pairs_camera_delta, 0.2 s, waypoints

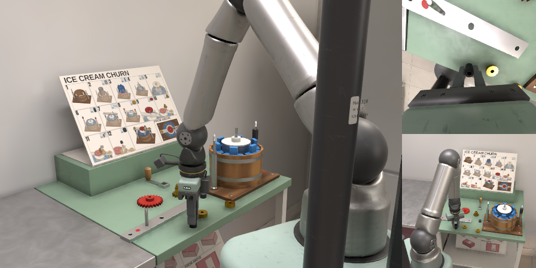R -21 216 1023, 1 96 27, 21 -27 94, 20. Base. Camera 512, -1 -96 -27

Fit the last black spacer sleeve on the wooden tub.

position x=+0 y=+0 z=+0 rotation rx=+0.1 ry=+0.0 rz=+0.0 grip=-12
